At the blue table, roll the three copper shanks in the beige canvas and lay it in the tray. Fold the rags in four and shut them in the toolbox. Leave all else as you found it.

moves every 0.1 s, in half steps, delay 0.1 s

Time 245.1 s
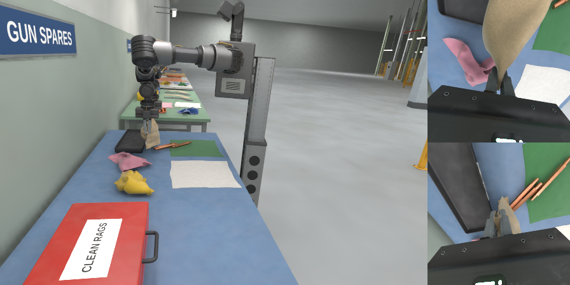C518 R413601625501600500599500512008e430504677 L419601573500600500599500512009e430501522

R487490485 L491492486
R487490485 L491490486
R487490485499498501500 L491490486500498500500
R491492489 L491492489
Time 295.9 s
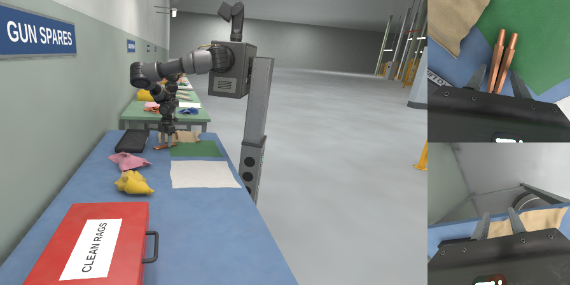C518 R426615725500600500598500519040e467509752 L436635623500600500570500429054e411531578

L500512500
L500508500
hold
L500500500
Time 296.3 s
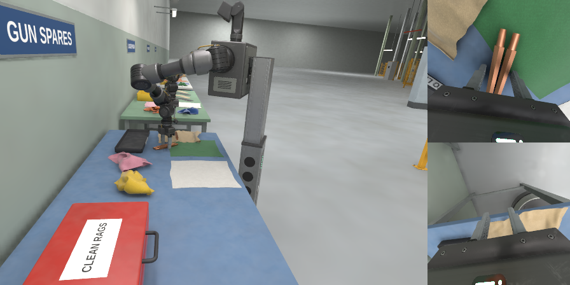C518 R426615725500600500598500519040e467509752 L436637623500600500570500429054e411533578

hold
hold
L500500500499500501495
hold
hold
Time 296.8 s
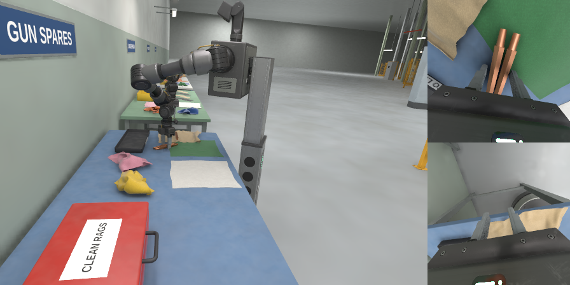C518 R426615725500600500598500519040e467509752 L436637623499600500570500429049e412532579

hold
L501500499500500500495
hold
hold
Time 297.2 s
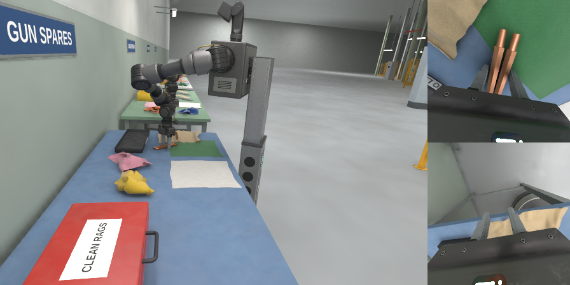C518 R426615725500600500598500519040e467509752 L436637623499600500570500429044e412533579

hold
L500498500500500500495
hold
hold
hold
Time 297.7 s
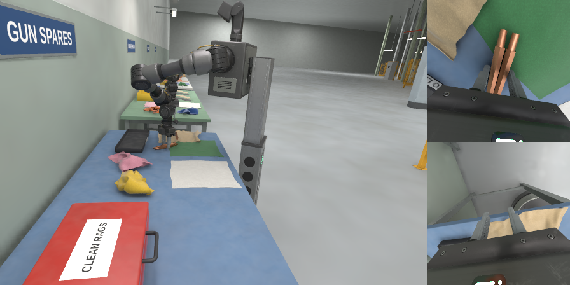C518 R426615725500600500598500519040e467509752 L436637623499600500570500429039e412532579

L500500500500500500494
hold
hold
hold
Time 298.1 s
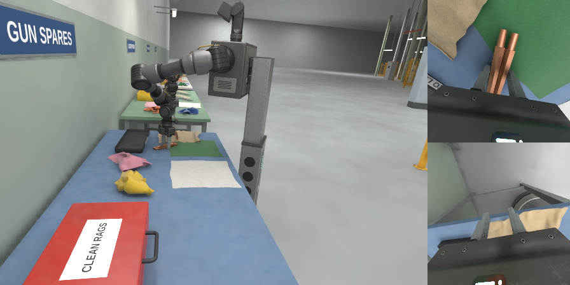C518 R426615725500600500598500519040e467509752 L436637623499600500570500429038e412532579

hold
L500502500500500500506
hold
hold
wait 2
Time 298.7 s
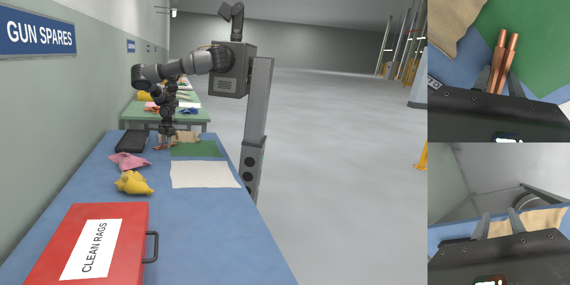C518 R426615725500600500598500519040e467509752 L436637623499600500571500429038e412532579

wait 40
L500502500500500500490
hold
hold
hold
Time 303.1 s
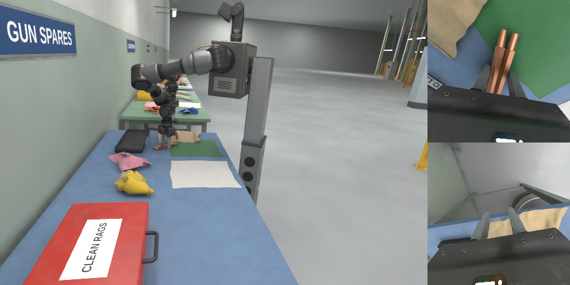C518 R426615725500600500598500519040e467509752 L436637623499600500571500429038e412532579

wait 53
L500498500
L500496500
L500492500
L500488500
L500484500
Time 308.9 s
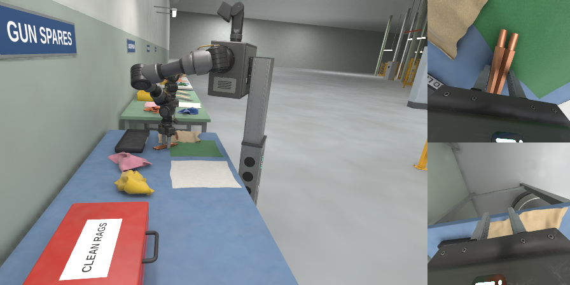C518 R426615725500600500598500519040e467509752 L436635623499600500571500429037e411532579

L500484500
L500488500
L500492500
L500494500
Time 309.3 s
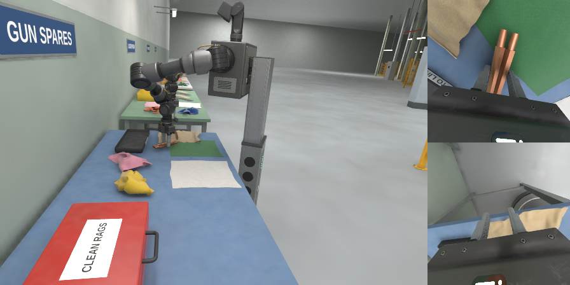C518 R426615725500600500598500519040e467509752 L436634623499600500571500429037e411530578

hold
hold
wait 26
L500494511500492500500
L499490527501482499500
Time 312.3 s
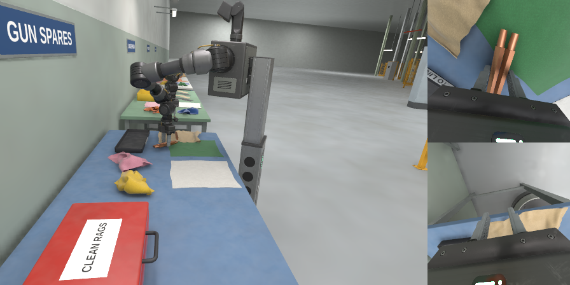C518 R426615725500600500598500519040e467509752 L435633623499600500571500430037e411530579

L498486545501472499500
L497486555500464500500
L496486565500460500500e508496552
L496490565500460500500e511498555
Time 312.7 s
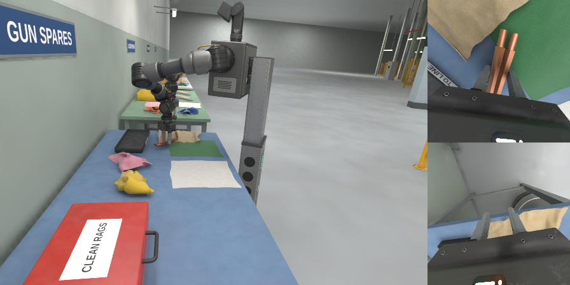C518 R426615725500600500598500519040e467509752 L435631633500600500585500448037e412530586

L494492567500460500500
L497496567500460500500
L497496569500460500500
L497496572500462500500
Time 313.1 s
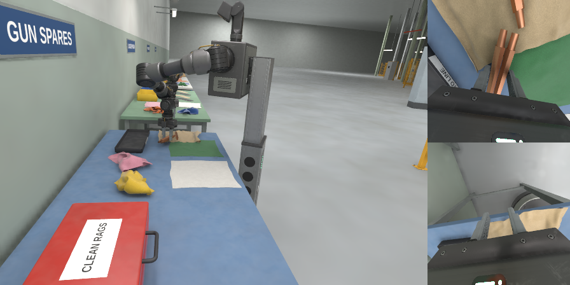C518 R426615725500600500598500519040e467509752 L434631645500600500595500470037e415532597

L496496574500462500500
L497496575500462500500
L500498572501460501500
L500498572501462501500
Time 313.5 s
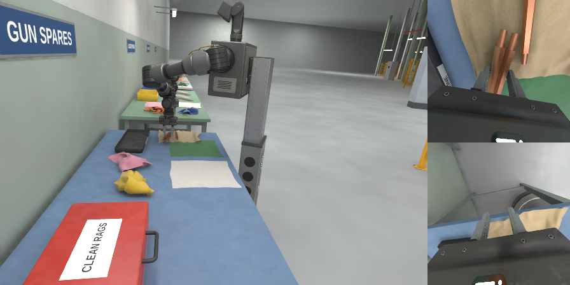C518 R426615725500600500598500519040e467509752 L433631661501600500600499499037e421534608

L500500572501468501500
L500504569500476500500
L503508555500484500500
L501508540500490500500
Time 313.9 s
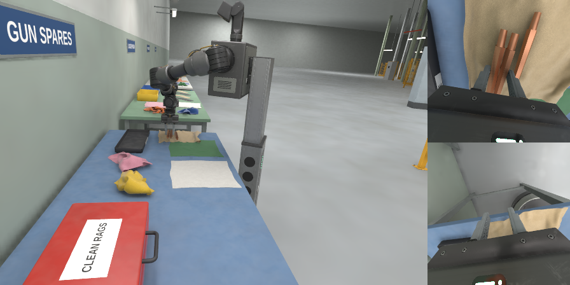C518 R426615725500600500598500519040e467509752 L434632674501600500599499517037e429536620

L500504520
hold
hold
hold
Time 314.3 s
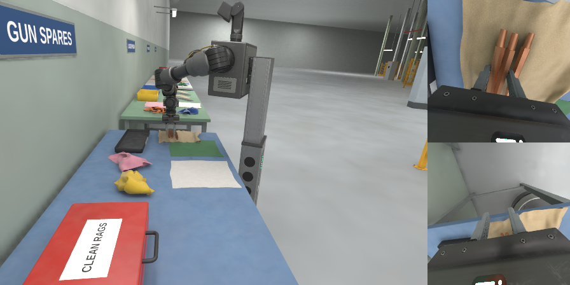C518 R426615725500600500598500519040e467509752 L434633677500600500598500519037e431537622

hold
hold
hold
hold
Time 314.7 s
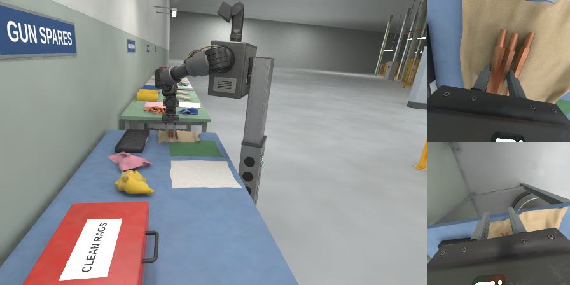C518 R426615725500600500598500519040e467509752 L434633677500600500598499519037e431537622

hold
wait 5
L500498500500498500500
L500502500
L500506500
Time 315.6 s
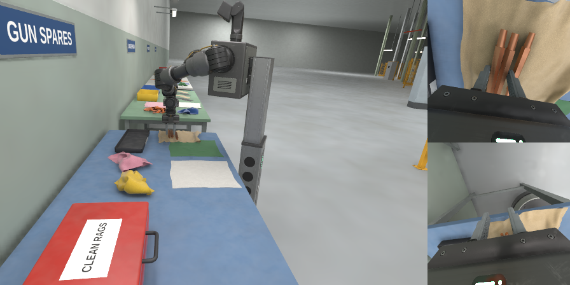C518 R426615725500600500598500519040e467509752 L433633677501600500598499520037e431537622

L500508500
L500508500
L500506500
L500506500
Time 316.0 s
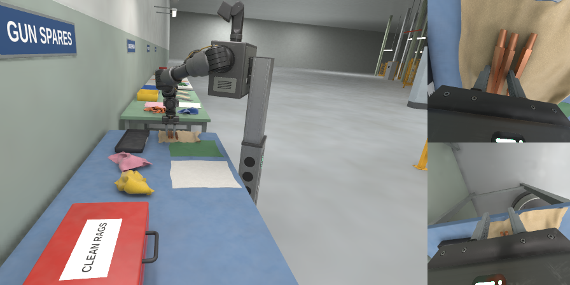C518 R426615725500600500598500519040e467509752 L433635677501600500598499520037e432538623

hold
L501500499499500501500
hold
hold
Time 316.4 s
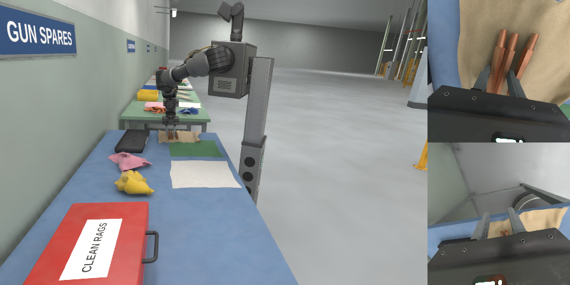C518 R426615725500600500598500519040e467509752 L433636677500600500598500520037e433539623

L500498500
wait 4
L500496500500500500510
L500496500500500500506e497492500
Le497492500
L501498499
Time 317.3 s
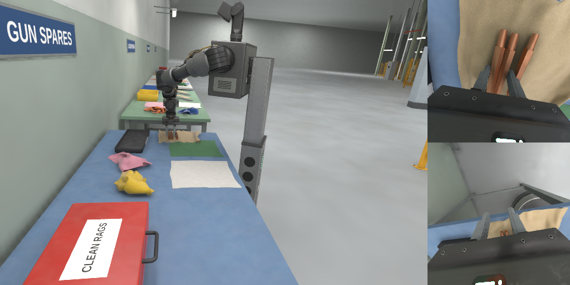C518 R426615725500600500598500519040e467509752 L433636677500600500598500520047e432538623

hold
hold
hold
R497500492 L500484500
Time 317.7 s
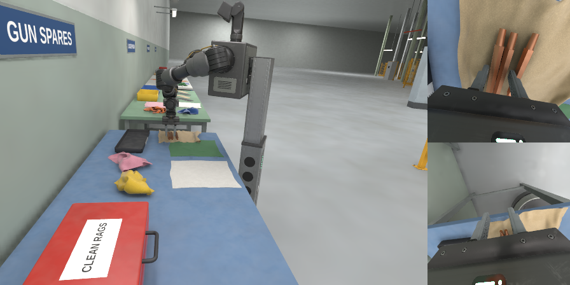C518 R426615725500600500598500519040e467509752 L433636677500600500598500520043e432538623

R493502482 L501470499
R487506468 L500460497
R482508461e472504465 L498464490
R481510454 L493472482
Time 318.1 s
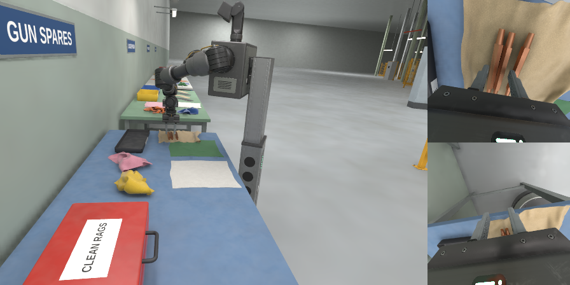C518 R424616721500600500598500519040e464510748 L434630676500600500598500520043e429534622

R479512452500500500497 L489486471500500500497
R482516449 L483494457
R481518451 L478496448500500500497
R482520449 L475498445
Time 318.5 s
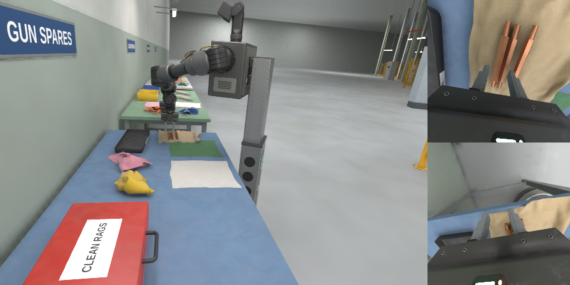C518 R420619711501600500598500519040e459513740 L430627669500600500598501520040e424533614

R483522448500500500496 L475500445e469492448
R486522451 L479500452
R490526452 L484500462
R492528451 L488508472500500500497
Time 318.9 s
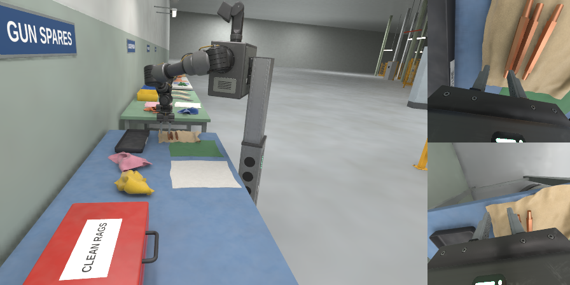C518 R417624701501600500598499519036e455517732 L426627659500600500598500520040e419532605

R493530449 L490514479
R496534458 L493522485
R497536472 L494526489
R500536486 L497528494
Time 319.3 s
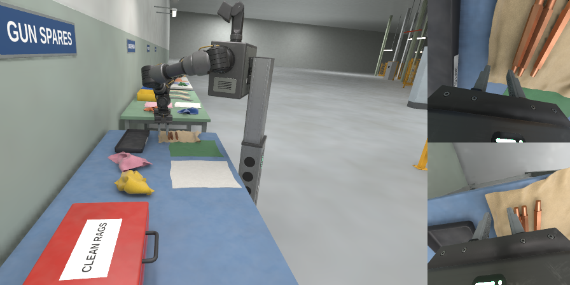C518 R416629693501600500598499519036e453523724 L425630656500600500598500520037e418534603

R500528494 L499524499
R500516500 L501516501
R500506500
hold
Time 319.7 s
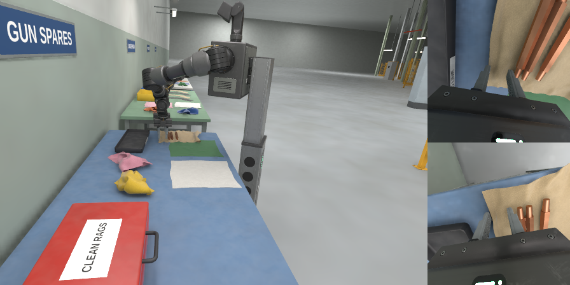C518 R416634692501600500598499519036e453526722 L424635656500600500598500520037e419537603

hold
hold
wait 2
R501502501 L500502500
R501504501501500501500 L500504500
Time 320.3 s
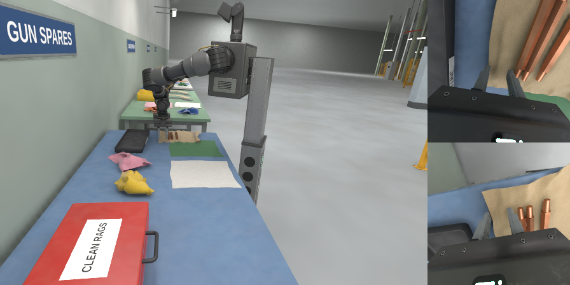C518 R416634692501600500598500519036e453526723 L424635656500600500598500520037e419537603

R503510503 L500508500501500499500
R503512503 L500510500
R501510501 L500510500
R500506500499498501500 L500506500
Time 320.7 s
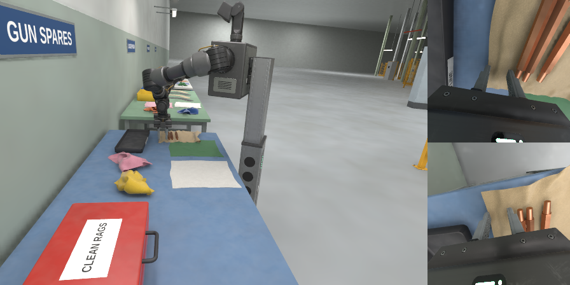C518 R416636693500600500598500519036e453528722 L424636656500600501598500520037e420538602

hold
L500502500
hold
hold
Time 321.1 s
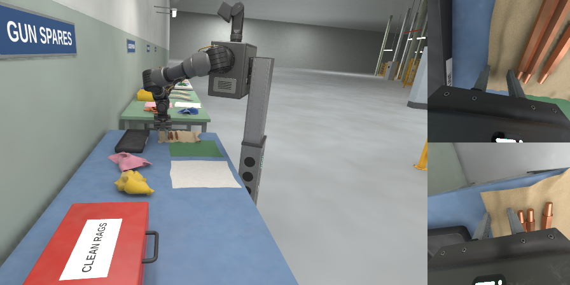C518 R416637693499600500598501520036e453528723 L424637656500600501598500520037e420538603

hold
R500500500
R501504501 L500502500
R501506501 L500504500
R500506500 L500506500
R500506500500500500493 L500508500500500500493
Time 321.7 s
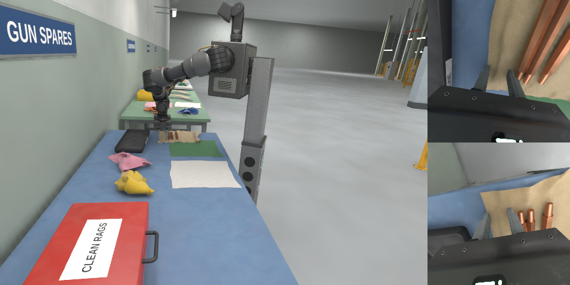C518 R416637693499600500598501520036e454528723 L424637656500600501598500520037e420538603

L500506500
L500506500499500499493
R500508500
hold
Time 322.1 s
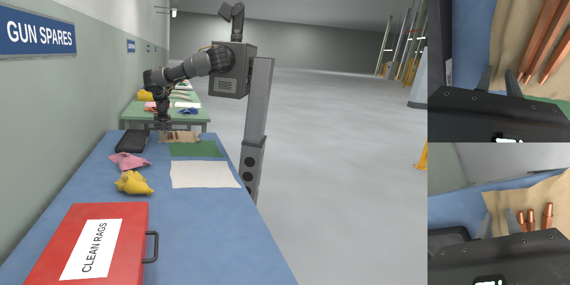C518 R416637693499600500598501520029e453528723 L424637656500600500598500520030e420538603

R500506500
R500506500501500499495 L500506500501500499495
hold
hold
